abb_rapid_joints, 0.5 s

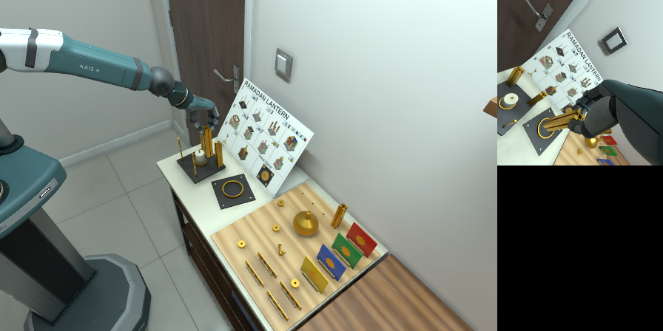R joints -50 30 90 22 -16, 474 494 296, 16 -8 -98, 46 89 0, 17, tips 15 30 124, 24 62 125, 6 62 125. Torso joints 738. Base. Camera 905 -142 943, -27 62 -73, 90 43 3
MoveAbsJ [-49.6,30.0,89.5,22.3,-16.5], vmax, fine, tool0;
g_MoveTo 17.0;
Set_thumb [15.3,30.2,124.0];
Set_index [23.8,62.3,125.5];
Set_middle [6.3,62.0,125.0];
Set_torso [737.9];
Set_base [0.0,0.0,0.0];

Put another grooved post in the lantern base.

MoveAbsJ [-49.6,30.0,89.5,22.4,-16.4], vmax, fine, tool0;
g_MoveTo 2.1;
Set_thumb [16.3,44.6,119.7];
Set_index [22.8,53.3,122.5];
Set_middle [5.6,56.2,122.8];
Set_base [-33.5,0.0,0.0];
